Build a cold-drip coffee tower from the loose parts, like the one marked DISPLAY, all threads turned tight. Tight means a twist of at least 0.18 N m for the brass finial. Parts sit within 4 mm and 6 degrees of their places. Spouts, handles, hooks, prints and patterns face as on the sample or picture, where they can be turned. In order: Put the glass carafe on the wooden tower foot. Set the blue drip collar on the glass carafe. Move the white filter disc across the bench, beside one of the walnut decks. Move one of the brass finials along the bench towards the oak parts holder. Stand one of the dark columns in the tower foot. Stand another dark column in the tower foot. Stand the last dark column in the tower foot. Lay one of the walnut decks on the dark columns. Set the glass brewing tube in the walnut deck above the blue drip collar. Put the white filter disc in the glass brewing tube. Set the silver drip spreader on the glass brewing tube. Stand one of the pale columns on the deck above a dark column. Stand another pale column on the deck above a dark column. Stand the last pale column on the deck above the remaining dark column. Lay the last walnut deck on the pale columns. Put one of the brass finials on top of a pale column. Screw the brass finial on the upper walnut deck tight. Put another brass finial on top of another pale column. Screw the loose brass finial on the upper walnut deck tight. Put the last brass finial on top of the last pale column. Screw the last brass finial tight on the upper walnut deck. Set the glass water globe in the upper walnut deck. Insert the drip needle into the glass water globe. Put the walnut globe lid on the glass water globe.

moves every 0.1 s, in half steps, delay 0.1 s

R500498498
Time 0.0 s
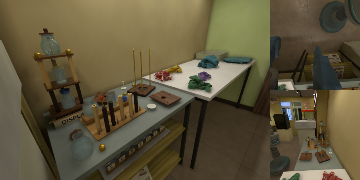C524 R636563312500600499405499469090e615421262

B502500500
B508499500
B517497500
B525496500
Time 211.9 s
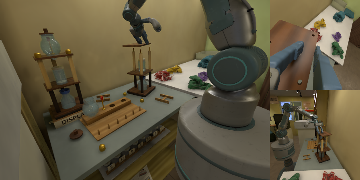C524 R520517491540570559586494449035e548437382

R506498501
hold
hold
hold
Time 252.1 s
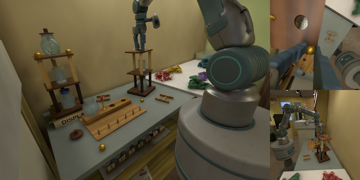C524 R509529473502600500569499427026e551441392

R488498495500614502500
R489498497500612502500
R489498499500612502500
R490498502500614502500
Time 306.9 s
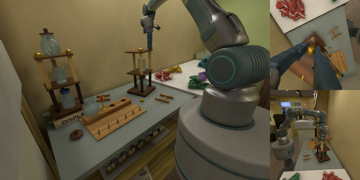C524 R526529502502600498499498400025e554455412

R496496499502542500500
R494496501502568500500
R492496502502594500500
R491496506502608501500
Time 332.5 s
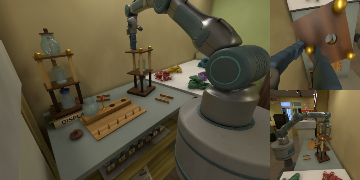C524 R496528501502600499538499407034e538467417

R513498509498390499500
R511498510498388500500
R509496510498388500500
R507496511500392500500
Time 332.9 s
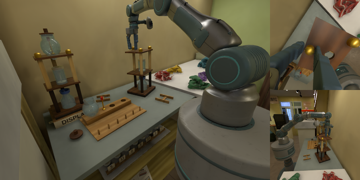C524 R498529503502600498590498456034e539469419

R500498508500408500500
R495498505500428500487
R494498501500460500500
hold
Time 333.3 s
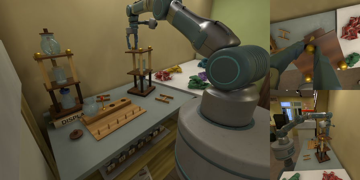C524 R498528506502600498597498523034e538473422

hold
hold
hold
R502496493502528500500
R504496491502558500500
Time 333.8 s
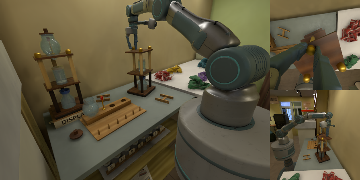C524 R497528506502600498596498528025e538474422

R503496487502584500500
R501498485502600500500
R499498486502610500500
R497498486500612500500
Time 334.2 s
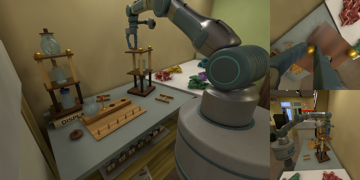C524 R497528504502600500596498471025e539470419

R493498489500612500500
R491498490500610500500
R490498492500610500500
R488498495500612500500
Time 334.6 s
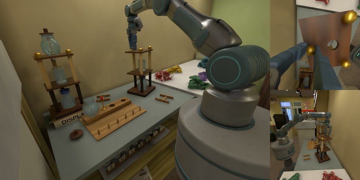C524 R496528503503600499552498415025e538469419

R489498499502612501500
R490498500502612501500
R491498504502610501500
R491498506502610500500
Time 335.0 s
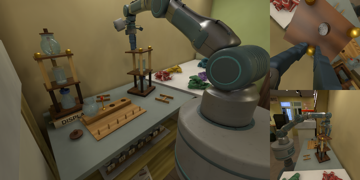C524 R493529502503600498462499407025e536472420

R494498510504612499500
R497498511504608499500
R499498511504592501500
R502498508504572501510
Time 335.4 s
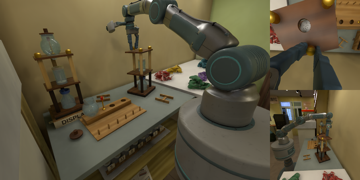C524 R491529504503600497406502465025e534478423

R503498505504540501509
hold
R506498499500500500500
R505498497500494500500
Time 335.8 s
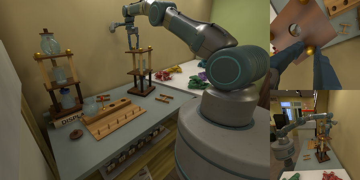C524 R491529505502600498400502498034e534479424

R502498493500472500500
R499496488500444500500
R502496483499416502500
R506496482499398502500
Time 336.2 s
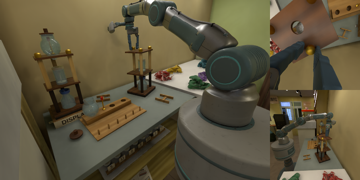C524 R490529505503600498403502477034e534479423

R513498485499390502500
R515498486498388500500
R518498489498390500500
R517498494498390500500
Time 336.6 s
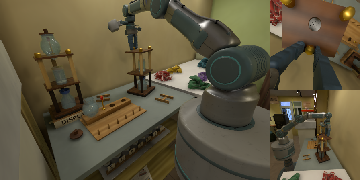C524 R492529502503600498448500415034e536471419

R517496496498388500500
R518498500498388500500
R519496502498390500500
R516498504498390500500
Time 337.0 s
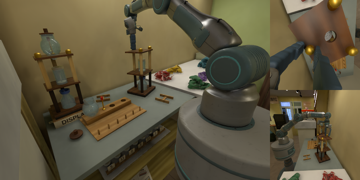C524 R495529501502600499527498404034e538467417

R512498507498388500500
R511498510498388500500
R509498512500388500500
R507498511500392500500
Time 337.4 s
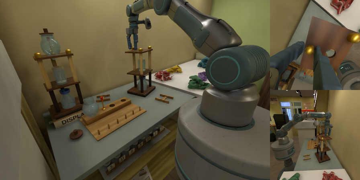C524 R497529503502600498584498446034e539469419

R499498506500408500500
R495498505500428500488
R494498501500460500500
hold
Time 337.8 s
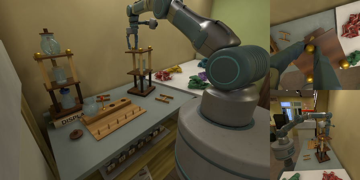C524 R498528506502600498597499522034e539473422

hold
hold
hold
R502496493502528500500
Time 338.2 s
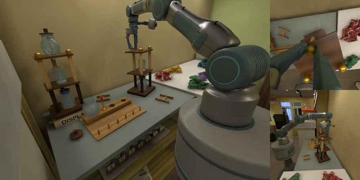C524 R497529506502600498596499528026e538474422

R504496491502558500500
R501496487502584500500
R501496485500600500500
R499496486500610500500
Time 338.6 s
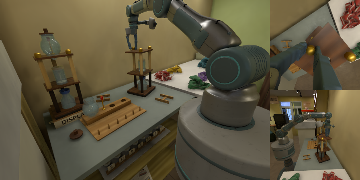C524 R497529505502600499598498481026e539471420

R495496487500612498500
R493496489500612498500
R492498492502610500500
R490498494502610500500
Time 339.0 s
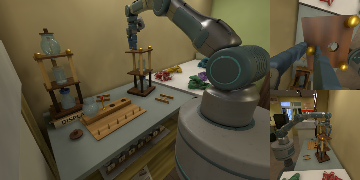C524 R496529503503600498560497420026e538469419

R491498496502612500500
R489498499502612501500
R490498500502606501500
R494498501502580501500
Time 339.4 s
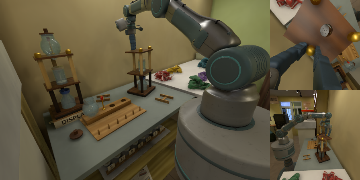C524 R493529502503600498472499404026e536471419

R497498503502552501500
R499498502502538501500
R500498502502536500500
R500498502502536500500
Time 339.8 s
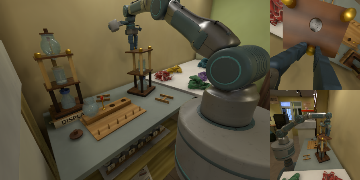C524 R492529502502600497437500423026e536473420

R500498502502542500500
R499498506502568500500
R498498509502592500500
R500498508504590499500
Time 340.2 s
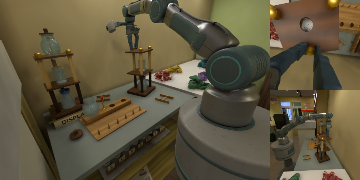C524 R491529504502600497410501456026e535476422

R502498508504570499510
R503498503504540499508
hold
hold
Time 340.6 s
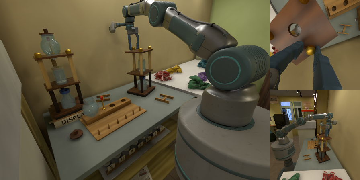C524 R491529505502600497400502498036e534480424

R505496495500494500500
R502496491500472500500
R499498488500444500500
R502496485499416502500
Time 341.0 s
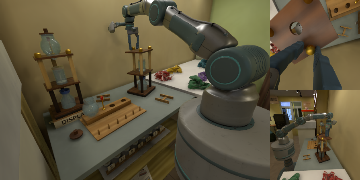C524 R490529505502600498401502484034e534478423

R508498484499398502500
R513498485498390500500
R515496486498388500500
R516498490498388500500
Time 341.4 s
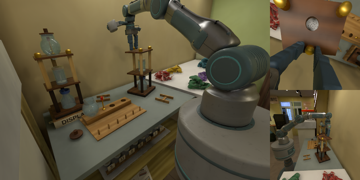C524 R492529502502600498439500421034e535472420

R519498493498390500500
R517496496498390500500
R518496500498388500500
R517496502498388500500
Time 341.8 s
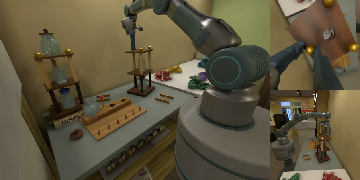C524 R495529501502600499517498401034e538468418

R516496504498390500500
R514498507498390500500
R513498509498388500500
R509498510500388500500
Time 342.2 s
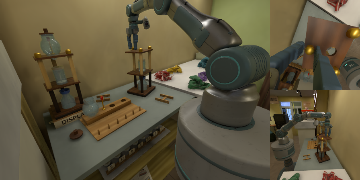C524 R497528503502600498578498438034e539468419

R505498511500392500500
R498498509500408500500
R495498505500428500488
R496498501500460500500
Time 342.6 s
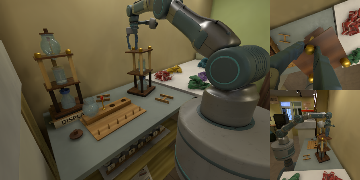C524 R498528506502600498599498510034e539472421

hold
hold
hold
hold
R502498493502528500496
